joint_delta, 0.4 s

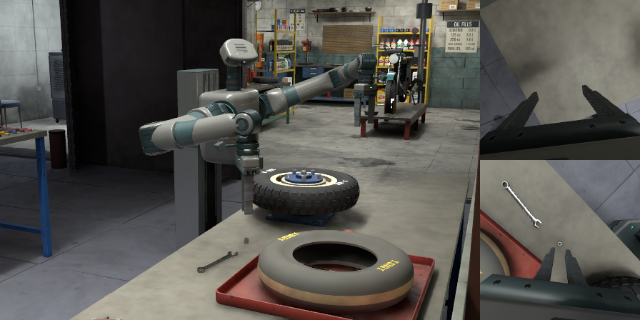R joints 126 92 -114 92 -91 103 -35, 419 -702 868, 0 1 -100, -57 82 1, 26. L joints 113 46 -89 104 -69 103 -134, 554 258 1015, 0 -1 -100, -24 -97 1, 114. Torso joints 544. Base. Camera 1076 -2226 1354, -40 89 -20, 91 41 0

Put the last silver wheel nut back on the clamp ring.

R439516468514486402396500 B500500500
